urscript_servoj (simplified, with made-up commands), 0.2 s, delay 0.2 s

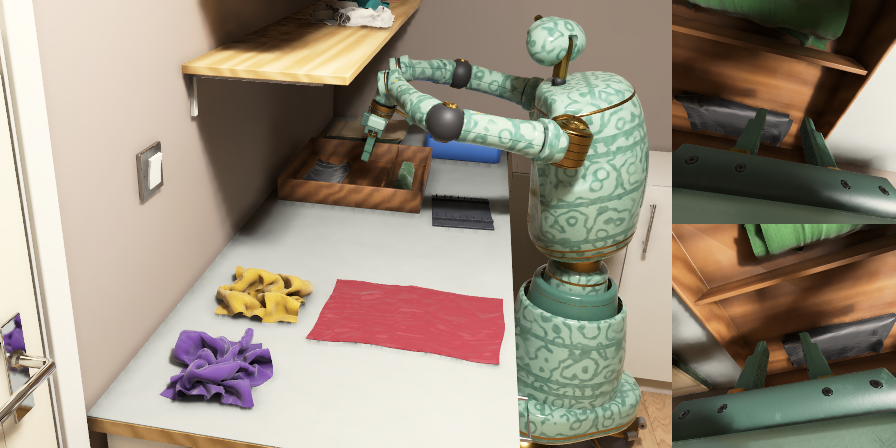R joints 113 23 -85 83 118 -111 97, 629 -101 127, 27 -1 -96, 1 100 0, 40. L joints 116 23 -90 83 119 -106 94, 630 98 125, 27 0 -96, 0 100 0, 43. Torso joints 193. Base. Camera 332 2028 740, 18 -90 -39, -98 -21 3
right: servoj([1.9705, 0.3971, -1.4853, 1.4553, 2.0618, -1.9378, 1.6923])
right: rq_move(162)
left: servoj([2.0245, 0.3944, -1.5722, 1.4508, 2.0794, -1.8499, 1.6386])
left: rq_move(155)
set_torso([0.193])
set_base([0.000, 0.000, 0.0000])

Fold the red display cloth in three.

right: servoj([1.9882, 0.3954, -1.4934, 1.4677, 2.1105, -1.9574, 1.7176])
left: servoj([2.0415, 0.3977, -1.5797, 1.4735, 2.1197, -1.8682, 1.6655])
